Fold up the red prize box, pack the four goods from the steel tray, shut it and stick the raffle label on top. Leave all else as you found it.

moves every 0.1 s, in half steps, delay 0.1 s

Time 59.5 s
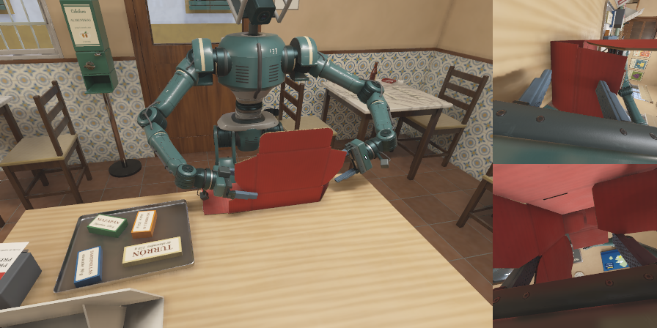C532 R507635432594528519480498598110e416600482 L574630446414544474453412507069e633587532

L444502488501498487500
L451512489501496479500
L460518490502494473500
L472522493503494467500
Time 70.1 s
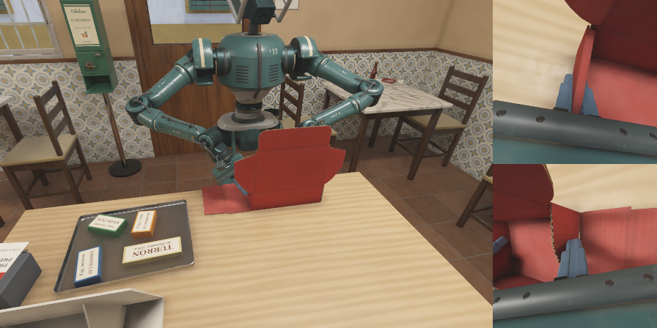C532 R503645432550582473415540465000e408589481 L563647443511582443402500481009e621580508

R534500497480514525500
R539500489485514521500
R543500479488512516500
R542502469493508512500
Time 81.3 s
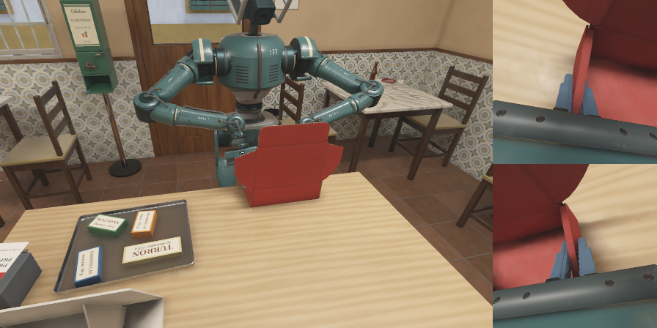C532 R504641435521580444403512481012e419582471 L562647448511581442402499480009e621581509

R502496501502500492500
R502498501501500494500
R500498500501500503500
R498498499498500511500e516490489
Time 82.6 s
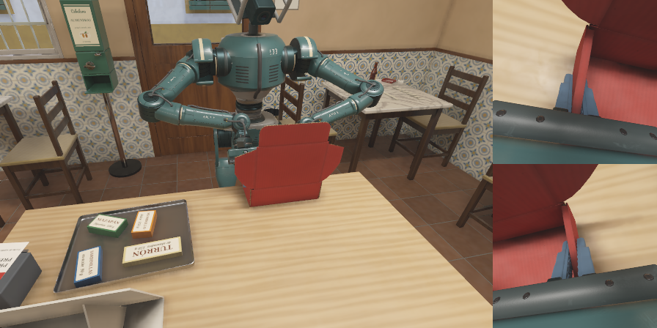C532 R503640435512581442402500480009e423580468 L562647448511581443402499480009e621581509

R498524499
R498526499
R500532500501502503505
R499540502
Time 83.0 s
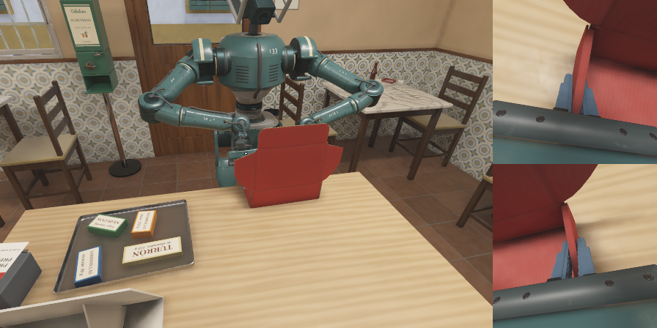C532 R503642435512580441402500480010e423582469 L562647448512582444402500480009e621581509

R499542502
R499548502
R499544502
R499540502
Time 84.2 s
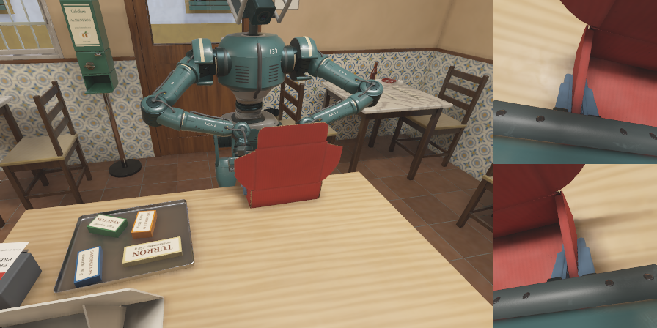C532 R504648435512581442402500480009e424585469 L562647448512582444402500480009e621581509

hold
R500536500500502500500
hold
hold
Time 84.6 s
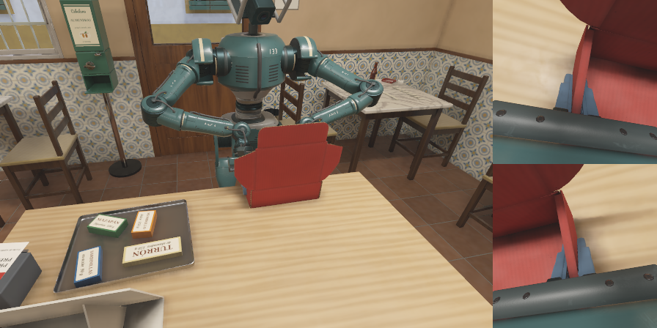C532 R504648435512581443402500480010e424585469 L562647448512582444402500480009e621581509

R500534500498502499490
R500528500e506508501
R500522500
R500516500
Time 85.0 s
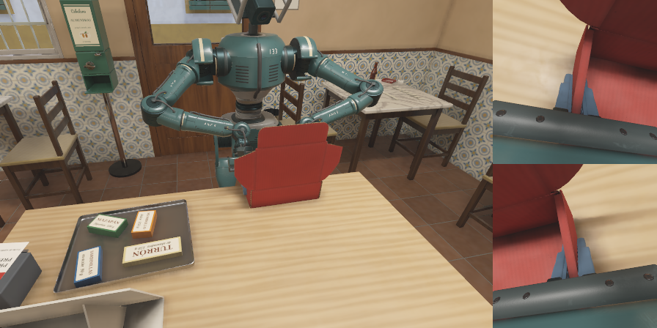C532 R504648435512581443402500480009e425585469 L562647448512582444402500480009e621581509

R501510498
R501504498
R501498498 L498500496
R495492492 L494496490
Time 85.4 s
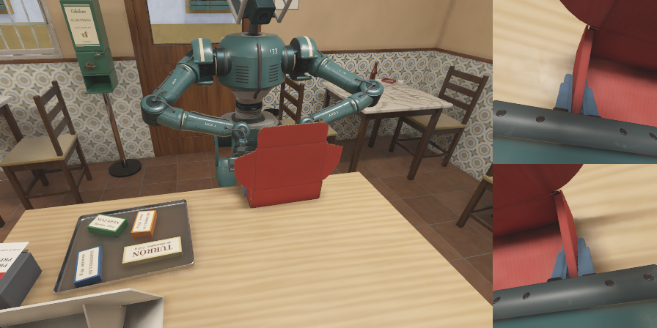C532 R504648435512581443402500480009e424584469 L562647448512582443402500480009e621581509

R487488483 L486492480
R474492466 L472490465e472492469
R462496451 L460494450
R454498445 L452498443
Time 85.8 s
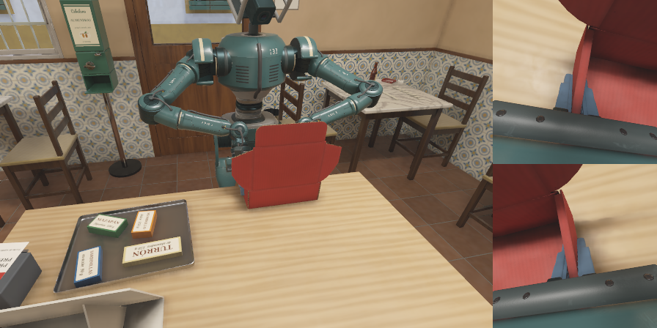C532 R501646431512581442402500480009e422583470 L559645444511581442402500480009e618580506

R452498443 L451500442
R454500445e477482507 L453502446
R456502448e484482504 L457504451
R467506462500502500500e491492504 L468508464
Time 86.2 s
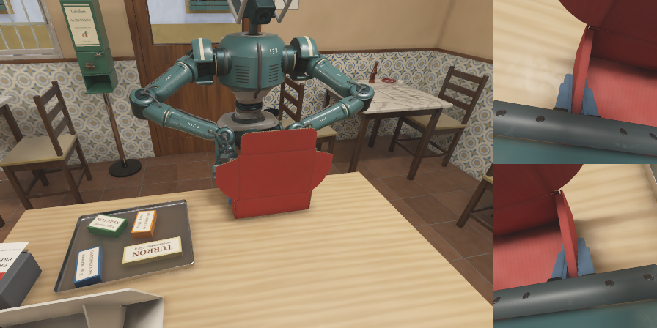C532 R490646419512581442402500480009e415579472 L548645431512581443402500480009e607582497

R481510477 L482510480
R492508490 L493508491
hold
hold
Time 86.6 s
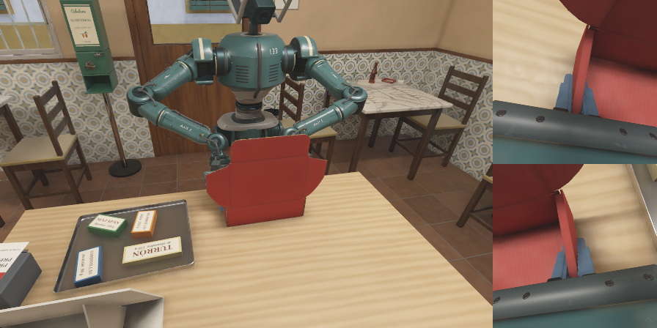C532 R485648413512581443402500480009e414578473 L544647426512581443402500480009e600583493

R499500497500502500505 L502512501498502499505
L503520499
L503530499
L504536498
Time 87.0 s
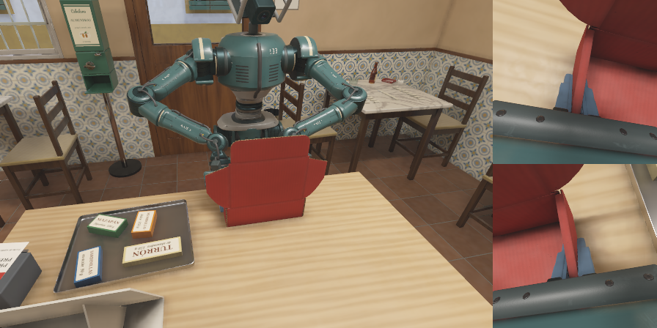C532 R485648413511582443402500481009e414578472 L544647425511582443402500481009e600583493

L505536499
hold
hold
L504534500
L504518500498500499500e500502500
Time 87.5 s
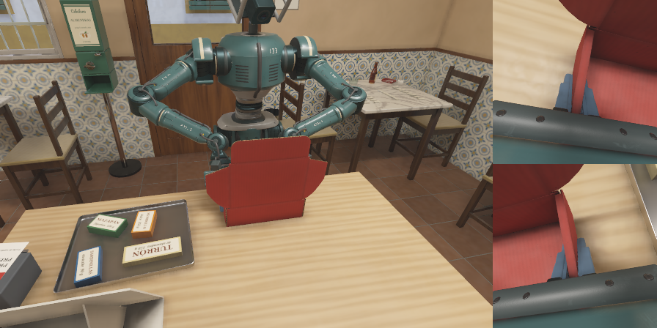C532 R485648414511582444402500481009e414578472 L543647425511581443402500481009e600583493

R500498496497500498513 L504502500498500499513e505490499
L503498499e504496500
L504498498
hold
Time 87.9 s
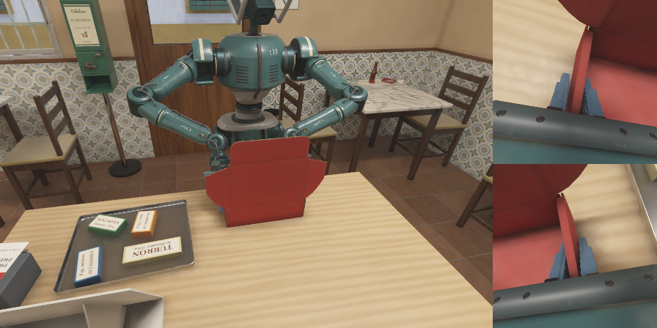C532 R485647413511581443402500481019e414578472 L544647425511582443402500481022e600582493

R500498504500500500512 L503496502498500499512
R495474520 L498472520
R489446538 L495444536
R487434546 L492430544
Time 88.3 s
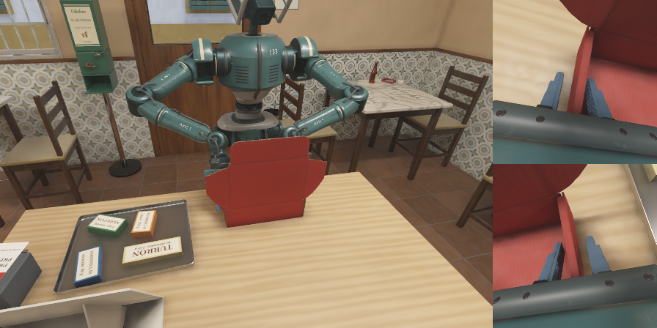C532 R485645415512581443402500481034e412577473 L544644427511581443402500481034e602581493

R484436546 L497432547e523466504
R480446542508500502500 L511440556e532466512
R473460537519500504500 L528450563e542474523
R467472532526500506500 L542460570e556478536
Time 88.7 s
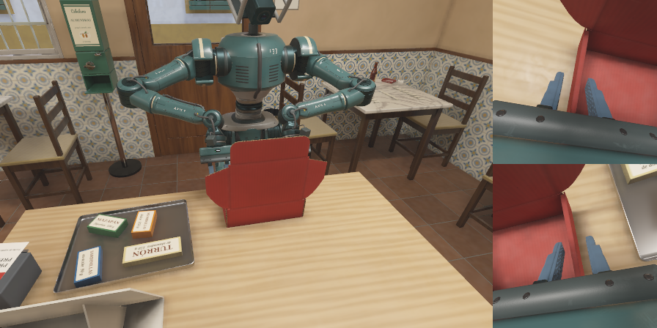C532 R481631424511582444402500481034e405571477 L544629438511581442402500481034e608574495

R463480527533500508500 L554470574e563482547
R461484526537500508500 L561474574e568480557
R460486528537500508500 L562476572
R460486528535500507500 L565482567508498502500
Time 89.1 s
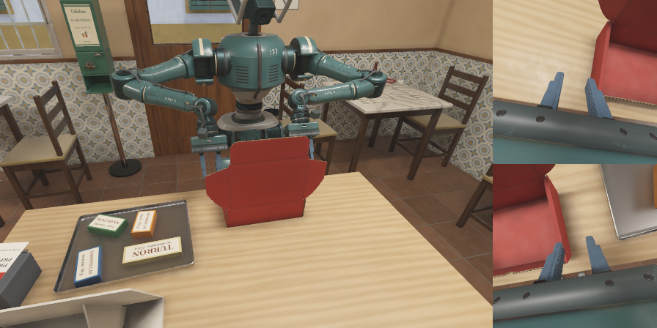C532 R473626431507593464402500481034e401565480 L555622454511581442402500481034e621570505

R459486526535502507500 L568486562517498503500
R459488526535502507500 L572490555526500504500
R464488525534500506500 L571494549534500506500
R477492514521500503500e501490498 L573498549537500508500
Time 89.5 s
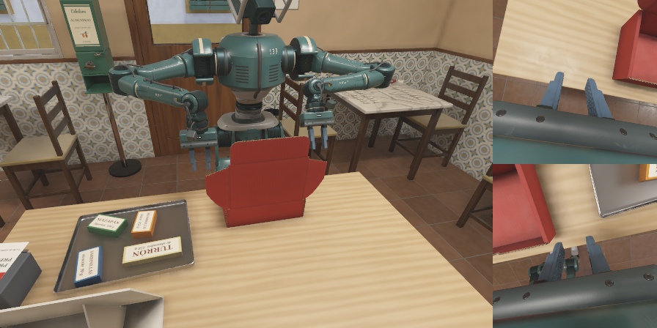C532 R464622437502600491402500481034e399562481 L570618467510587451402500481034e634566522

Re501492498 L576500545537500508500
R500500500 L577502546535500507500
L576500545535500507500
L576500545536500505500
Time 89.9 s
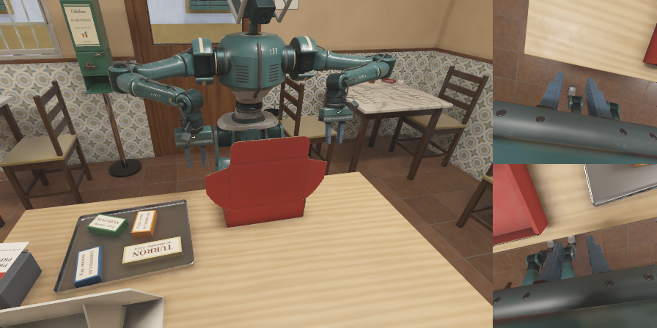C532 R461621439500600500402500481034e399561481 L586618478504597477402500481034e641562540

L570500542534498506500
L543500526521498503500
L515500509
hold
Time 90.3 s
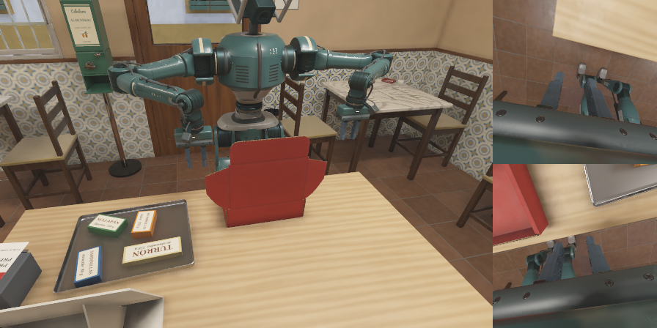C532 R461621439500600500402500481034e399561481 L600618486500600499402499481034e643561548

L499500497500500500500
hold
hold
hold
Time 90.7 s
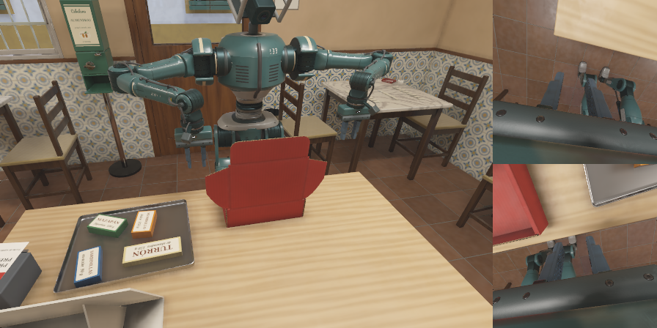C532 R461621439500600500402500481034e399561481 L600618486500600500402500481034e643561548

B501497500
B504492500
B507486500
L498500499 B510481500
B512477499
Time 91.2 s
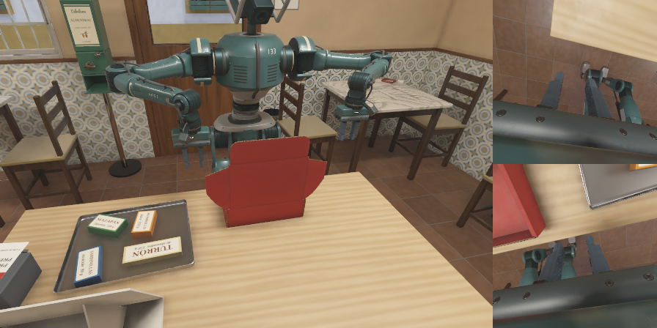C532 R459621437500600500402500481034e396561479 L597618484500600500402500481034e640561546

B514473499
B516469500
B518467500
B518466500
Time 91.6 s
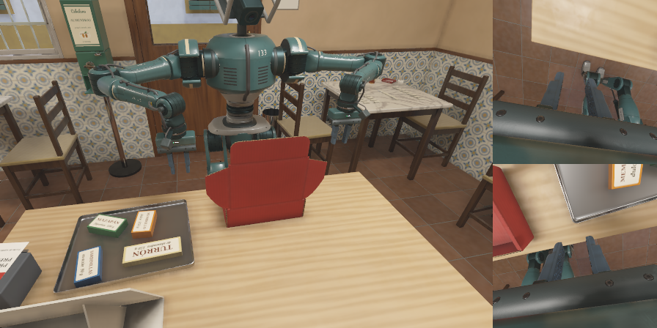C532 R448621429500600500402500481034e386561471 L587618476500600500402500481034e630561538

B519465499
B519465499
B518465500
B517467500
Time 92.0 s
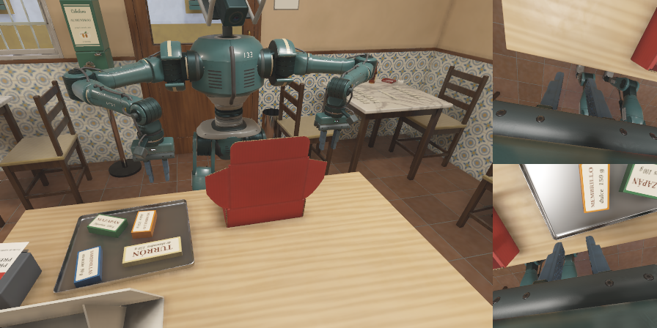C532 R434621417500600500402500482034e372561460 L573618464500600500402500481034e616561526

B516470500
B514474500
B511478500
B509482499
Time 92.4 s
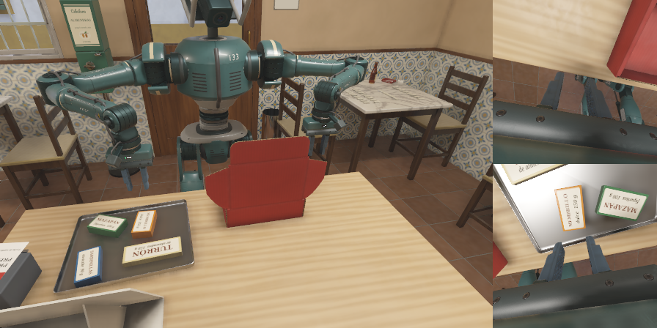C532 R422621408500600500402500482034e361561450 L561618455500600500402500481034e604561517

B507487499
B504492500
hold
hold
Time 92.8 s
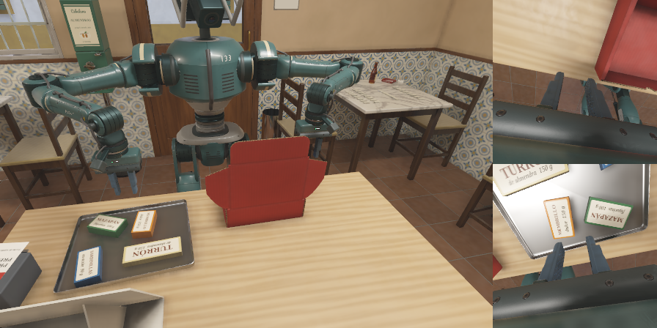C532 R417622403500600500402500482034e355561446 L555618450500600500402500481034e599561512

hold
hold
hold
hold
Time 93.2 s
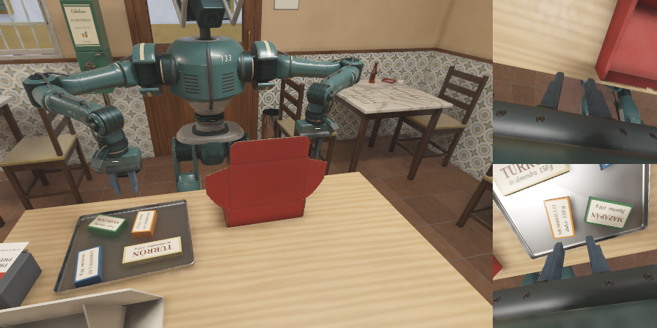C532 R417621404500600500402500482034e355561446 L556618451500600500402500481034e599561512

hold
R531524500500508500538 L520496526
R557544499500516500500 L538494553
R543532502500512500500 L548494564
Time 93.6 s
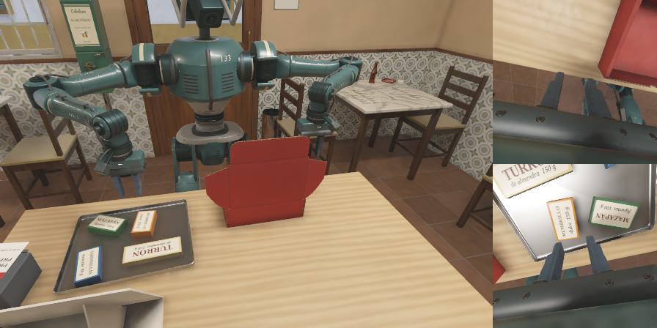C532 R421625403500600500401500486040e357562445 L558617454500600500402500481034e599561515

R513510501 L546492563
R500502500500502500500 L544490563
L541492557
L528496535
